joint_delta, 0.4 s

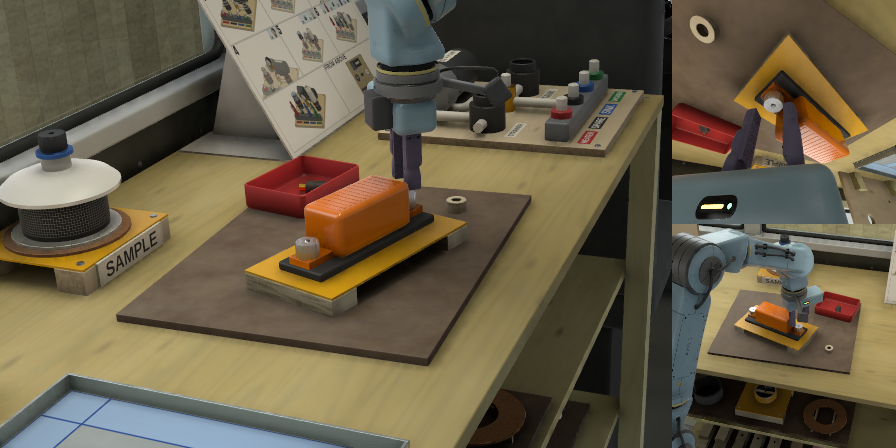R joints 18 21 -6 101 -16 68 -84, 503 -181 945, 1 0 -100, -66 75 -1, 28. Torso joints 395. Camera 96 807 1331, 42 -83 -38, -90 -43 -6

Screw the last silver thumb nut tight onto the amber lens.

R492443475486467594560500
